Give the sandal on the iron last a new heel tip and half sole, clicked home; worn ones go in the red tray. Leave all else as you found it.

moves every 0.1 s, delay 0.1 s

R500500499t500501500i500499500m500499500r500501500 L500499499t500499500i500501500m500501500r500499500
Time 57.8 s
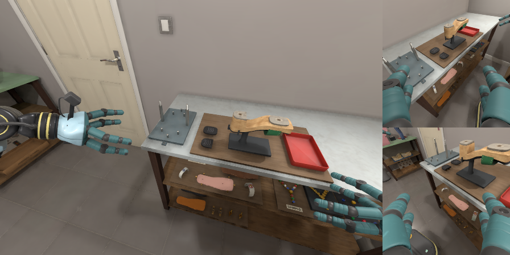C540 R588590294442543569579513559112t519434631i519566631m481566631r481434631e585608202 L452569330578546543545507411112t519566631i519434631m481434631r481566631e384585247

R497502504499500500500t500512500i500488500m500488500r500512500 L501500501500498500500t500488500i500512500m500512500r500488500
R493507511498500500500 L502500503499495500500i500512500m500512500r500488500
R486512522496500500500t500511500i500489500m500489500r500511500 L504500506498490500500t500494500i500504500m500504500r500496500
R480517532494500500500t500503501i500494501m500494501r500506501 L505499509497486501500t500490501i500517502m500517502r500483502
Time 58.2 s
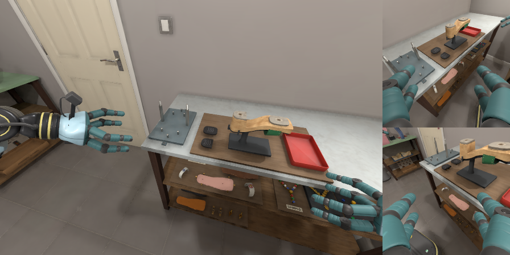C540 R585593299441545567579515559091t519447631i519554632m481554632r481446632e586608204 L452569331574547548551506414096t519555631i519444631m481444631r481556631e384585247

R474520540492500500500t500517501i500474501m500474501r500526501 L506499512496482501500t500498500i500503500m500503500r500497500
R469521546491500499500t500506500i500491501m500491501r500509501 L507500514496480501500t500487501i500520501m500520501r500480501
R465518549492501498500t500519499i500472498m500472498r500528498 L508500515495479501500t500500499i500499499m500499499r500501499
R461515550492501497500t500492499i500511498m500511498r500489498 L508500516495478501500t500504499i500495498m500495498r500505498
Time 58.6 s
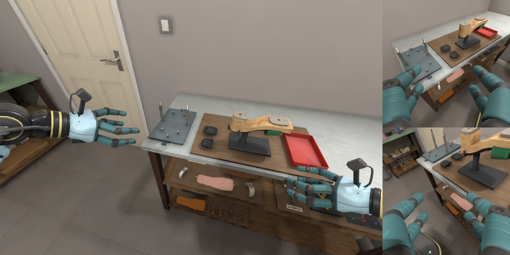C540 R576599312441551563579520558063t519458632i519537633m481537633r481463633e595607212 L454570336563550559567503426073t519546632i519457633m481457633r481543633e384582249

R458509549493502496500i500514498m500514498r500486498 L508499516495477501500t500507499i500490498m500490498r500510498
R455503549494503496500 L508499516496477501500i500494499m500494499
R452497547495503495500 L508499516496477501500
R450492545496504495500e528483573 L508499516496477501500
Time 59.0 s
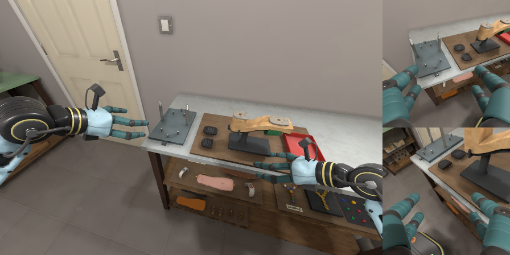C540 R559601330446560559581521554085t519449632i519550631m481550631r481450631e608604230 L456570343544555571585499448090t519553631i519447631m481447631r481553631e387581257

R449488542497505495500e520480578 L508499516496477501500
R449484539497506495500e508481580 L507499515496478502500
R449481536497506496500e493485581 L507499515495478502500
R448478533498506496500e476491580 L507499515495477501500
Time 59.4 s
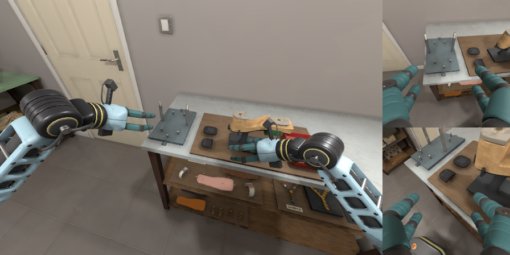C540 R544598342452565559585519549086t519449632i519551631m481551631r481449631e612599256 L458570347526560576595499468090t519553631i519447631m481447631r481553631e394581268

R446475530498507496500e461496578 L508499516495477501500
R443472528498507496500 L508499516496477501500
R441470525498509495500 L508499514496479502500
R440468521499510494500 L507499513496481502500e523483524
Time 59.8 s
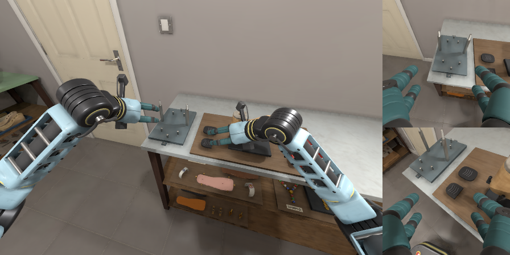C540 R526590352460570560590516541086t519449632i519551631m481551631r481449631e598597281 L460570353506564576600499494090t519553631i519447631m481447631r481553631e403578278

R440465518500512493500e439470560 L505499510497484501500e516480519
R442463516501515493500e444455555 L504499507498487501500e511481513
R449463513503516492500e452445547 L502499504499491500500e507487509
R458465511504516492500e459441537
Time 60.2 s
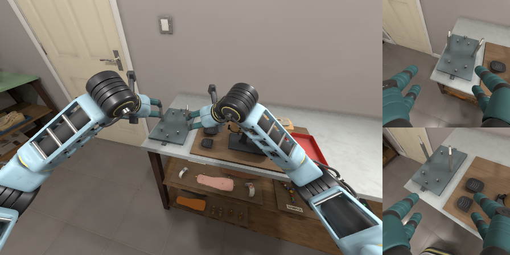C540 R506578358478572565597507524086t519449632i519551631m481551631r481449631e579584300 L462570356492567574599500511090t519553631i519447631m481447631r481553631e408572283

R469470509505514493500e467451525
R478477506504512495500e474461516 L501499499500500500500
R487484503503508497500e483475509
hold
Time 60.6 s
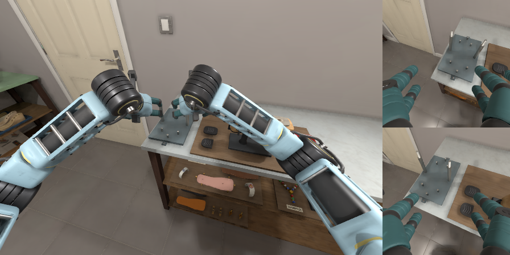C540 R500571361491571570599500513086t519449632i519551631m481551631r481449631e570570307 L462570356491567574599500512090t519553631i519447631m481447631r481553631e409571284

hold
hold
R500499499
hold
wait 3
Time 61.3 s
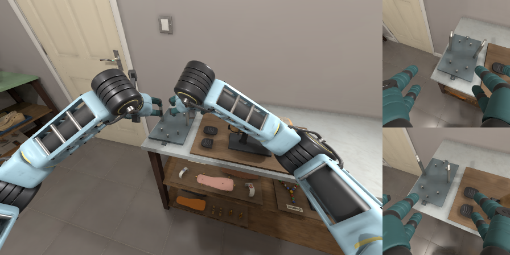C540 R499570361492570571599500511086t519449632i519551631m481551631r481449631e569569307 L462570356491567574599500511090t519553631i519447631m481447631r481553631e408571284

R501499498
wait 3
R500499499 B500499499
B503493490
B508482474
B512470458
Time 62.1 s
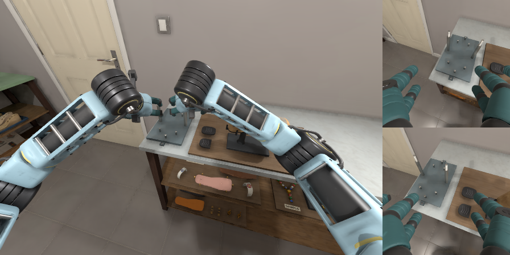C540 R500570361492570571599499511086t519449632i519551631m481551631r481449631e571569308 L462570357492567574599499511090t519553631i519447631m481447631r481553631e411571285

B514460445
B516454437
L502498497 B517452434
B517454436
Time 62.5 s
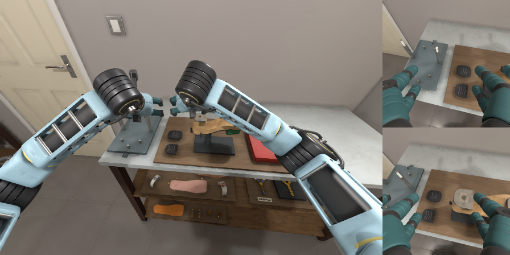C540 R499570361492571570599500511086t519449632i519551631m481551631r481449631e569569306 L462570356491567574599500511090t519553631i519447631m481447631r481553631e408571283

B515459442
B512467453
B508478468
B504490485
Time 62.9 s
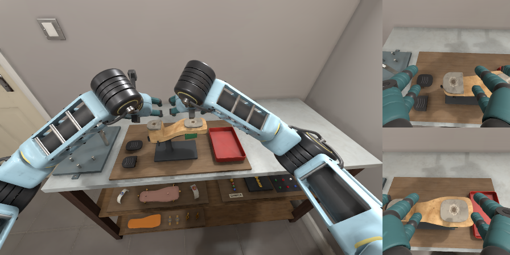C540 R499570360491571570599501512086t519449632i519551631m481551631r481449631e567569306 L461570356491567574599501512090t519553631i519447631m481447631r481553631e407571283

hold
hold
hold
hold
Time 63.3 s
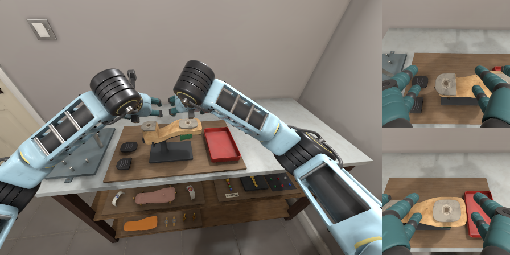C540 R499570361492570571599500511086t519449632i519551631m481551631r481449631e569569307 L462570356492567574599500511090t519553631i519447631m481447631r481553631e409571284

hold
hold
hold
R499507502e503498500 L499508503499500500500e497498499
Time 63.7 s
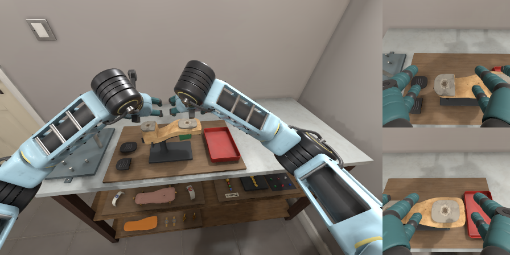C540 R499570361492570571599500511086t519449632i519551631m481551631r481449631e569569307 L462570356491567574599500511090t519553631i519447631m481447631r481553631e408571284

R499514505501500500500e507497500 L499516508498500500500e496497498
R499522509e509496499 L499525513497500500500e496500498
R499525510502501500500e510496499 L498530514
R498526509 L498533510498501499500
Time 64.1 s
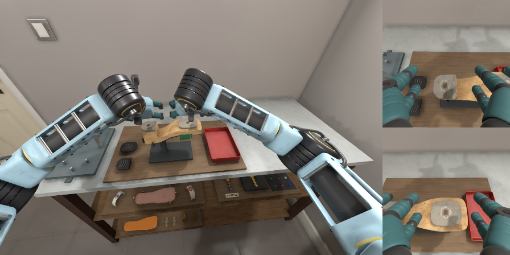C540 R498576364492570571599500511086t519449632i519551631m481551631r481449631e571568307 L461577360491569572599500512090t519553631i519447631m481447631r481553631e407571283

R499524507 L499534506
R499522504 L500531502
R500518502 L500527500
L500521499500500500500
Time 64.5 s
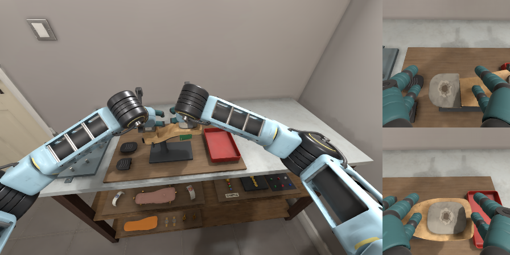C540 R498584366493569572599500510086t519449632i519551631m481551631r481449631e572569306 L461588362492570571599500511090t519553631i519447631m481447631r481553631e406575281

R500506499 L500515499
R500502499 L501509498
hold
hold
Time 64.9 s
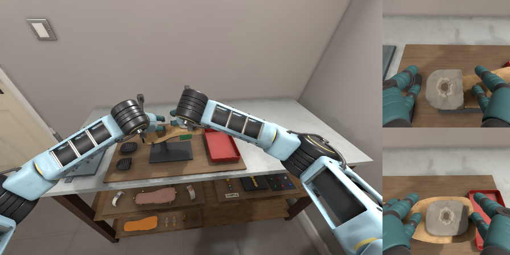C540 R498586366493569572599500511086t519449632i519551631m481551631r481449631e573570306 L461592362493570571599499511090t519553631i519447631m481447631r481553631e406577280

hold
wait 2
R501499499t500505500i500494500m500494500r500506500
R502499500t500511500i500488500m500488500r500512500
R502499500501500501500i500488500m500488500r500512500 L501503499r500501501
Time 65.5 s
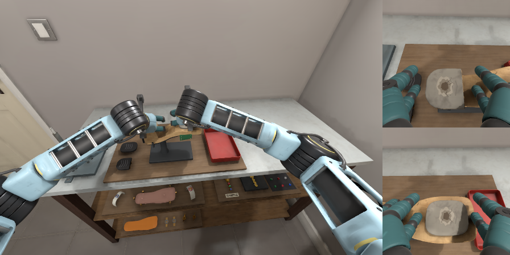C540 R498586366493569572599500511077t519454632i519546631m481546631r481454631e573570306 L461592362493570571599499511090t519553631i519447631m481447631r481552631e406577280

Rt500511500i500488500m500488500r500512500
Rt500511500i500489500m500499500r500499500 L501504500
R501500500500500500500t500502499i500495500m500493500r500507500 L501504500
Rt500510498i500481496m500475497r500525497 Lr500502500
